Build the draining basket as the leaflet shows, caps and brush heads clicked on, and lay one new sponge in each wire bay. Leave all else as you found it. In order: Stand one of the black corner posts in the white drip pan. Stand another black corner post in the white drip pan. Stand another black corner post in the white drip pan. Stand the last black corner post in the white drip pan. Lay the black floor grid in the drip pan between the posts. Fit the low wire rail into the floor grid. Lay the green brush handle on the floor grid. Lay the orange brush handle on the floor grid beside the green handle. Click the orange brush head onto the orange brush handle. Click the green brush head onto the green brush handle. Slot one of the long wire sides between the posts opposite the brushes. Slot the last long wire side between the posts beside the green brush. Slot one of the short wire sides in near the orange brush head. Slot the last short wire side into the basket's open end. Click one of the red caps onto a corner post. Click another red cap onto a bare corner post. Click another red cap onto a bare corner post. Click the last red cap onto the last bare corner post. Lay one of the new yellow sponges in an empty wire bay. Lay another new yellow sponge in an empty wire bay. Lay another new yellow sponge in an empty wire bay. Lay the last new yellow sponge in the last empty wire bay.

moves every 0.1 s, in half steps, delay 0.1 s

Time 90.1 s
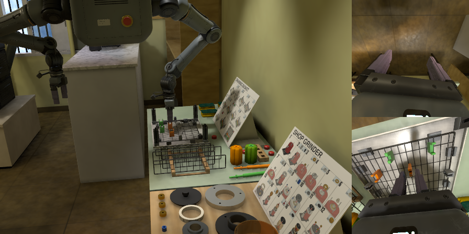C520 R486669699500600500494500600026e544550706 L343628680500600500511500599094e287532641

R507490476500548500500
R509498470500560500500
R510500468500566500500
R509500467500566500500
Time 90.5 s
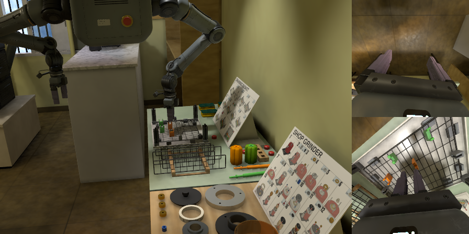C520 R487667693500600500532500595020e548550701 L343628680500600500511500599094e287532641

R510500468500566500500
R510500468500566500500
R510500468500566500500
R510502468500564500500
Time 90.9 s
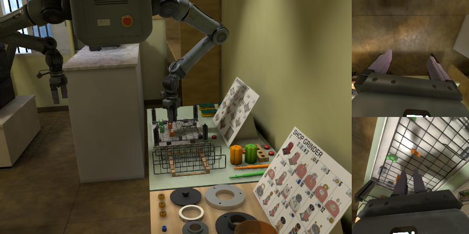C520 R490667686500600500575500567020e552551695 L343628680500600500511500599094e287532641

R510500468500564500500
R510500468500566500500e513498479
R509500467500566500500e510500481
R510500468499566498500
